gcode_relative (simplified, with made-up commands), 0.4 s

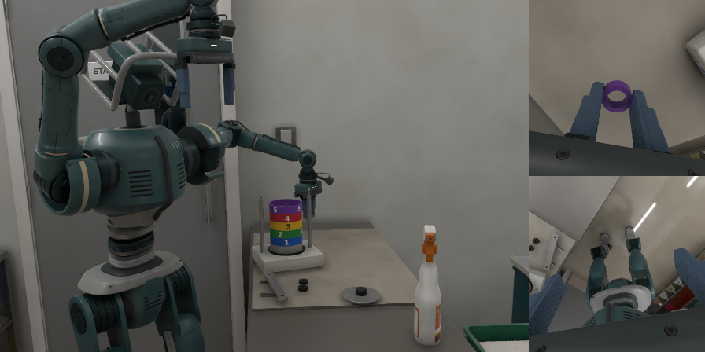R 408 -84 572, 0 0 -100, 0 -100 0, 110. L 109 677 120, 0 1 -100, 1 -100 -1, 27. Base. Camera 1156 -792 601, -64 75 -18, 76 64 -3

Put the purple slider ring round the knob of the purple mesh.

T2 G91 G1 X20.4 Y-60.7 Z69.3 A0.0 B0.0 C0.0 S24.0
